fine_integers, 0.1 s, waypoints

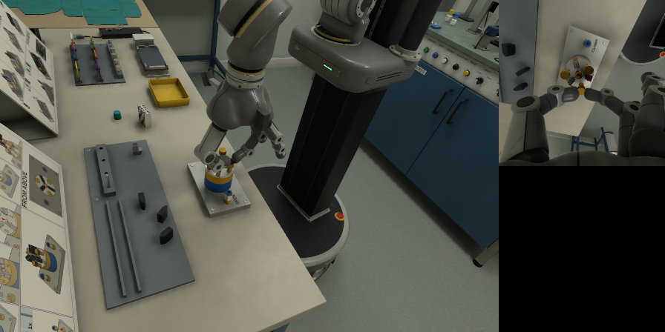R 548 231 938, 0 0 -100, -100 -8 0, 8, tips 0 -17 158, 30 109 169, 0 14 160, -30 109 169. Base. Camera 841 601 1357, -51 -55 -66, -81 56 16
54785,23145,93792,-23129,21251,-7,772,0,-1714,15769,3034,10866,16908,0,1388,15951,-3034,10872,16887,0,0,0

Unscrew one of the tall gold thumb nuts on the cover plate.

54732,23086,93679,-19324,24765,-5,1122,0,-1913,15770,3034,10904,16894,0,1588,15955,-3034,10938,16822,16,1,-2
